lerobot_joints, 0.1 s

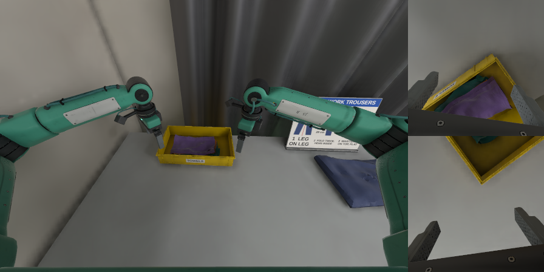R joints 88 40 -80 108 -89 99 7, 554 -168 229, 0 0 -100, 87 -49 0, 110. L joints 89 45 -82 106 92 -98 11, 566 206 232, 0 1 -100, 77 64 0, 108. Torso joints 632. Base. Head 0 42. Camera 140 -3 629, 74 0 -67, 0 -100 0
{"right_j1.pos": 88.2, "right_j2.pos": 40.5, "right_j3.pos": -80.4, "right_j4.pos": 107.7, "right_j5.pos": -89.2, "right_j6.pos": 98.6, "right_j7.pos": 6.7, "right_grip.pos": 100, "left_j1.pos": 89.4, "left_j2.pos": 44.9, "left_j3.pos": -81.6, "left_j4.pos": 106.2, "left_j5.pos": 91.5, "left_j6.pos": -97.9, "left_j7.pos": 11.0, "left_grip.pos": 98, "t1.pos": 631.9, "forward.pos": 0.0, "left.pos": 0.0, "turn_left.pos": 0.0, "pan.pos": -0.1, "tilt.pos": 42.0}

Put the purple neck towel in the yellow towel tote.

{"right_j1.pos": 88.2, "right_j2.pos": 40.7, "right_j3.pos": -80.3, "right_j4.pos": 107.9, "right_j5.pos": -89.2, "right_j6.pos": 98.5, "right_j7.pos": 6.6, "right_grip.pos": 100, "left_j1.pos": 89.5, "left_j2.pos": 44.8, "left_j3.pos": -81.6, "left_j4.pos": 106.2, "left_j5.pos": 91.5, "left_j6.pos": -98.0, "left_j7.pos": 11.1, "left_grip.pos": 98, "t1.pos": 632.1, "forward.pos": -2.1, "left.pos": -5.8, "turn_left.pos": 0.0, "pan.pos": -0.1, "tilt.pos": 42.0}
